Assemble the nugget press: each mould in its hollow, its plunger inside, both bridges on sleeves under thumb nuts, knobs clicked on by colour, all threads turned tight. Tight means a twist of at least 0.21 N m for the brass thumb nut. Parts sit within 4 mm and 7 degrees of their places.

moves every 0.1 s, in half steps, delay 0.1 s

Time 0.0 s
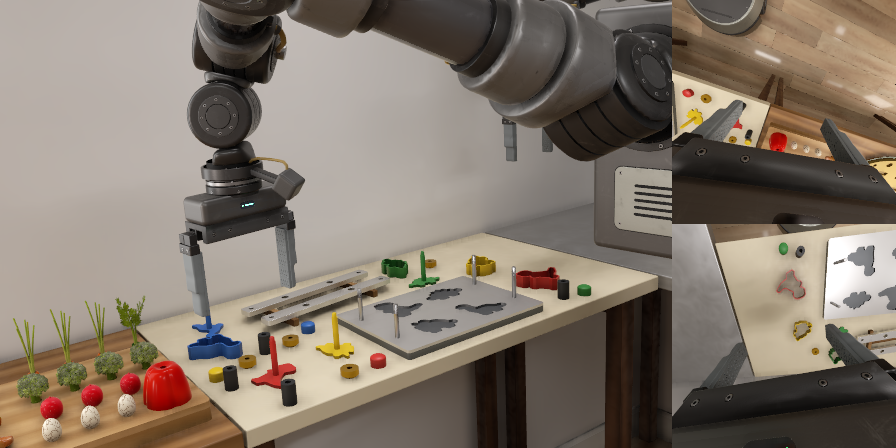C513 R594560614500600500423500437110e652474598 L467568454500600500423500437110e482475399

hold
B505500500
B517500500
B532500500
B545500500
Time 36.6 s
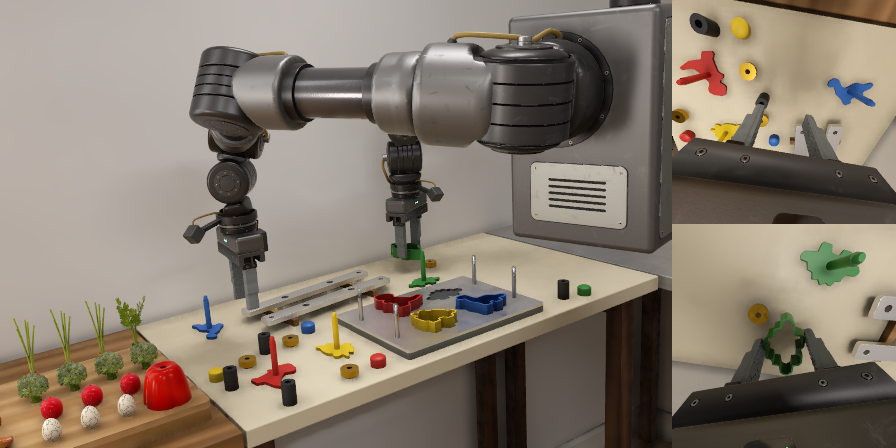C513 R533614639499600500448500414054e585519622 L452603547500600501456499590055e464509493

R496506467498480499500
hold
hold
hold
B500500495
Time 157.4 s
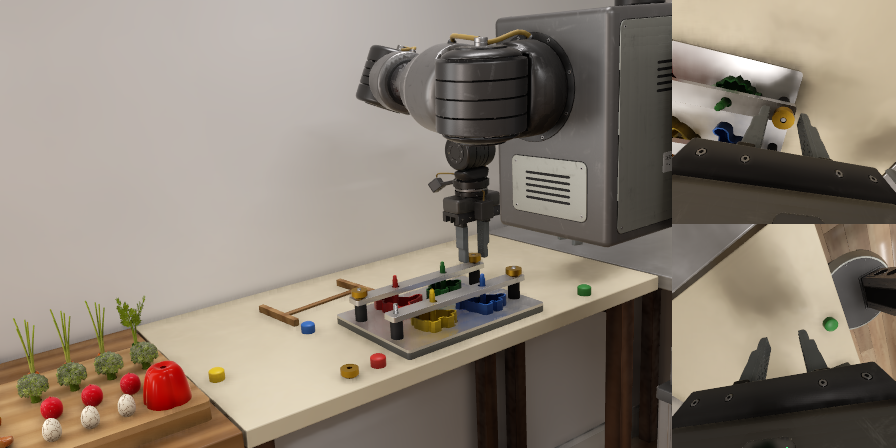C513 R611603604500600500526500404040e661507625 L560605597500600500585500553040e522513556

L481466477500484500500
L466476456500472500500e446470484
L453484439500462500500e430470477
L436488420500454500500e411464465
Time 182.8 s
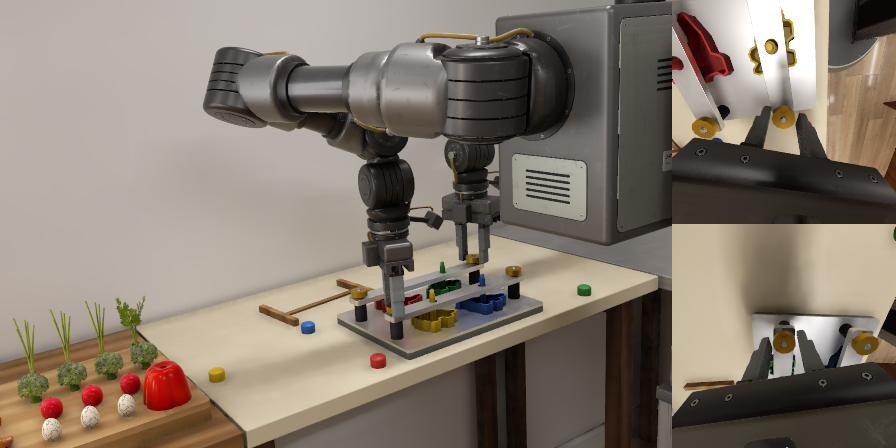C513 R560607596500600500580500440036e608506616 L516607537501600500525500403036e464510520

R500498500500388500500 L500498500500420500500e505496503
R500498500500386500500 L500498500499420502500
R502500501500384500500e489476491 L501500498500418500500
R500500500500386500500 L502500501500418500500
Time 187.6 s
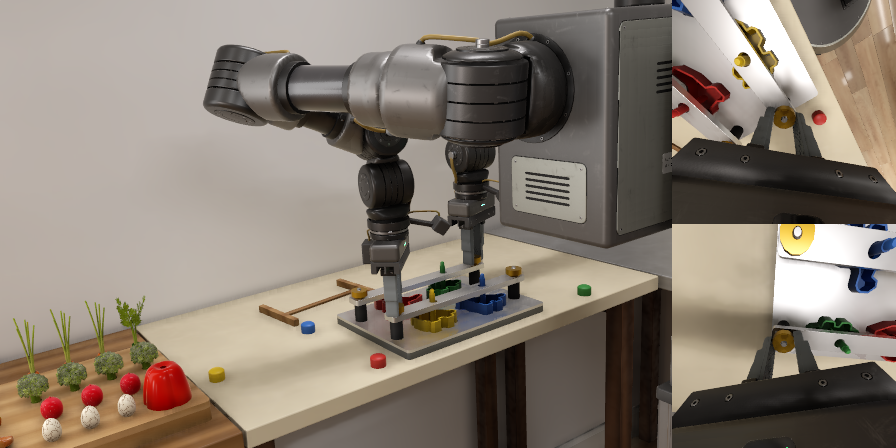C513 R560607596499600500432500426027e612515618 L515608537501600501476501403027e465509521

hold
R500500500500500500500
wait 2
R500500500500498500510
R500500500500498500509
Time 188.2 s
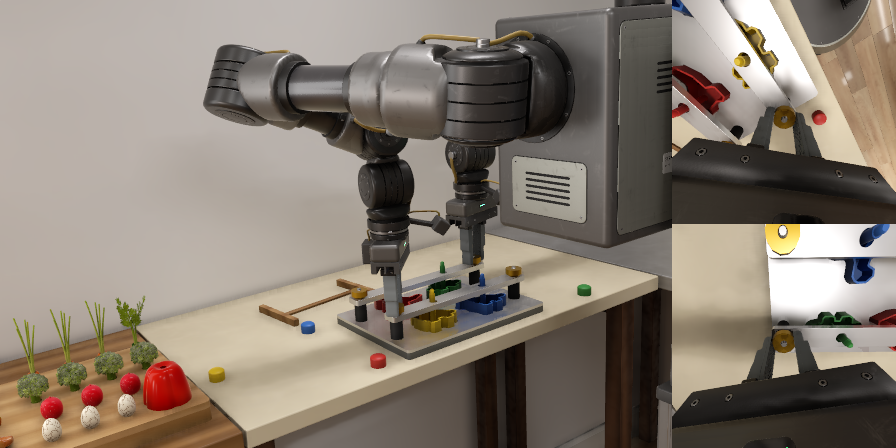C513 R560607596499600500429500430027e612516618 L515608537501600500475501403027e465509521

L502500497
R501500498
R501498498500492500500e497490501
R501498498500456500500e496484500
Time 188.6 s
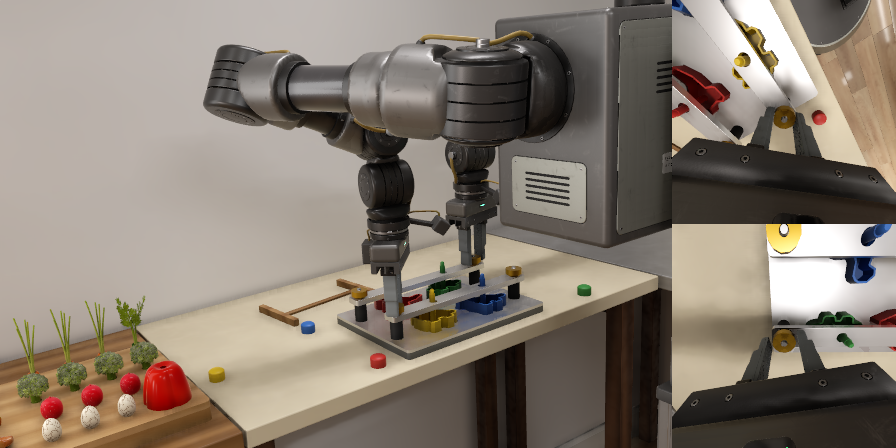C513 R560607597499600500429500429036e612516618 L515608537501600500475501403027e465509521

R501498498500418500500
R501500498500398500500
R501500498500394500500e491478495
R501500498500394500500
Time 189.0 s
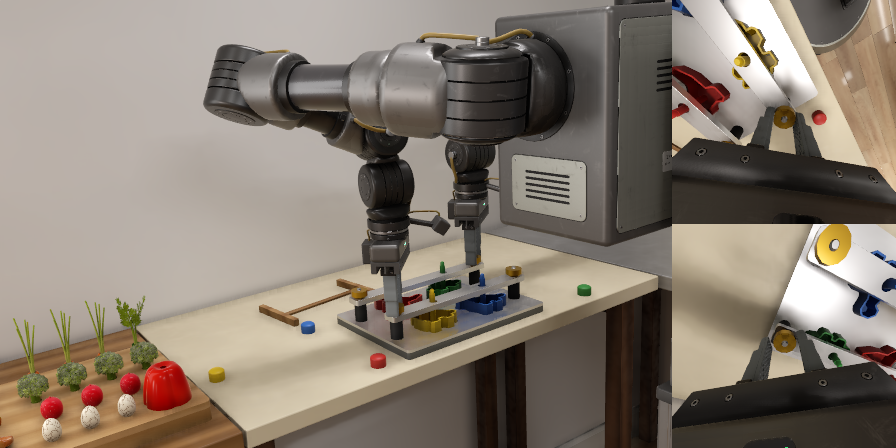C513 R560607597500600500472500404036e611513618 L515608537501600500475501403027e465509521

R501498498500394500500
R500498500500394500500
R500498500500402500483e491478495
R501500498500438500500
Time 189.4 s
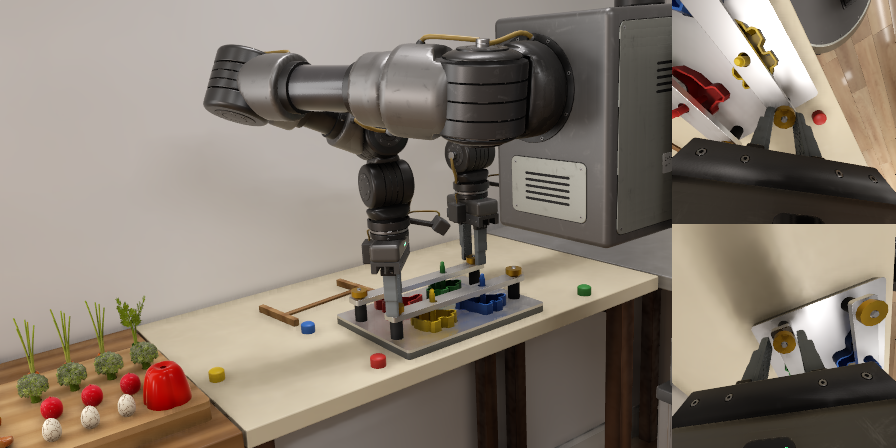C513 R560607597500600500549500413036e610508617 L515608537500600500475500403027e465509521

hold
hold
hold
hold
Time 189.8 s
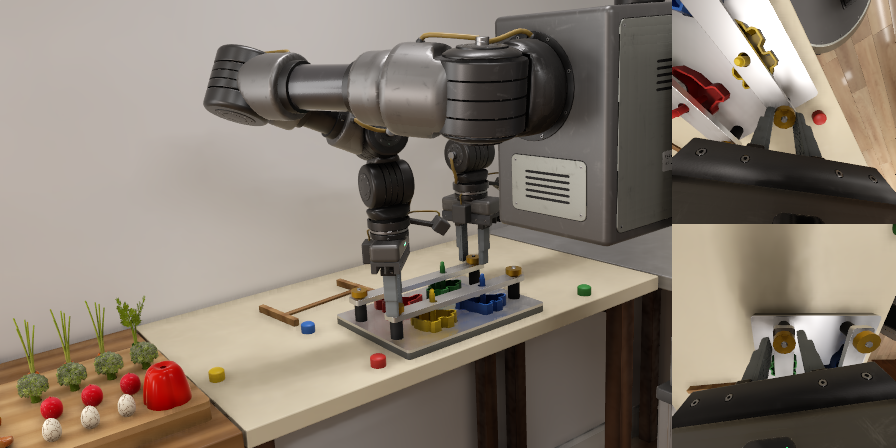C513 R560607596500600500571499429036e609506617 L515608537500600500475500403027e465509521

hold
hold
R500498500500506500500 L502500497500506500500
R500498500500542500500 L502500497500520500500
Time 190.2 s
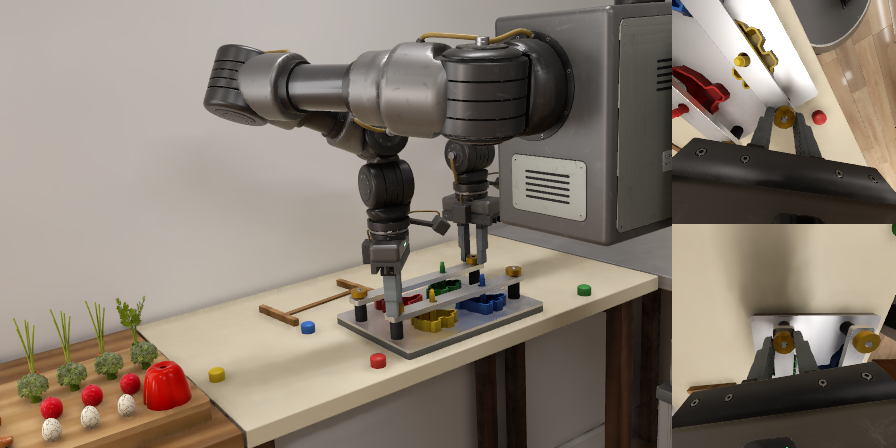C513 R561607596500600499570499429027e609507617 L515608537500600500475501403027e465509521

R500498500500582500500 L502500497500536500500
R500498500500602500500e509516505 L502500497500544500500
R500498500500598500500 L502500497500544500500
R500498500500564500500 L500500496500532500500
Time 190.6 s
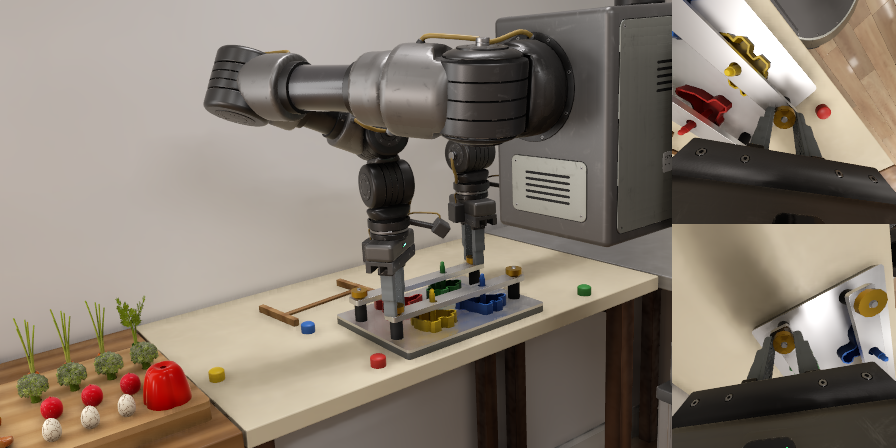C513 R561607596500600499521499402027e610509617 L516608537500600501455501411027e465509521

R497498501500528500500
hold
hold
R499498502500504500512 L500500496497508501513
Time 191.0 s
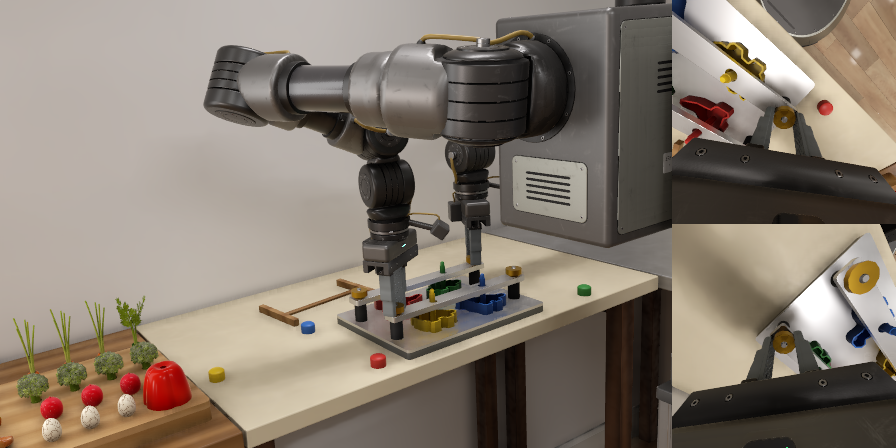C513 R561607596500600499502499400028e611511618 L516608537500600501448501415027e464509521

hold
hold
R501500498
R501498498 L500496500
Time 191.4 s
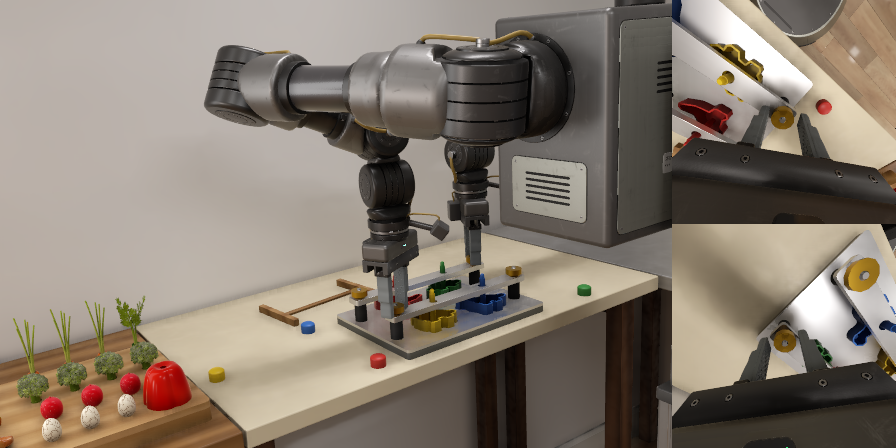C513 R560607597500600499501499400040e611511618 L516608536500600500446500416040e465509521

R501484498 L500484500
R503470499500498500500 L498470499500498500504
R516470496502490501500 L487464495500492500500
R535480488500482500500 L472470488500484500500
